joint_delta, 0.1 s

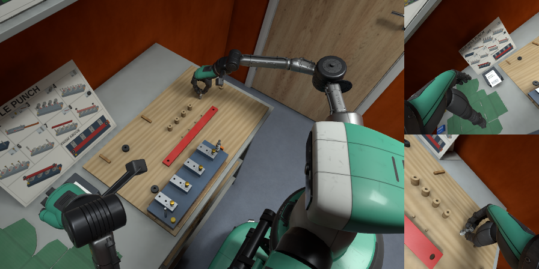R joints 118 61 -119 84 95 -42 8, 633 -341 905, 0 0 -100, 97 24 0, 8, tips 15 35 125, 24 57 126, 7 60 125, -10 41 65, -21 39 58. L joints 104 60 -41 96 75 -111 26, 491 338 1221, 0 0 -100, -100 0 0, 96, tips 15 12 123, 21 -106 124, 4 -106 125, -13 -107 122, -28 -104 102. Torso joints 206. Base. Camera 228 393 1813, 25 -50 -83, -83 -55 8

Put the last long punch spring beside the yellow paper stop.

R504502502503499495501492t501507498i499495498m500498499r500500497l500500497 B500500500
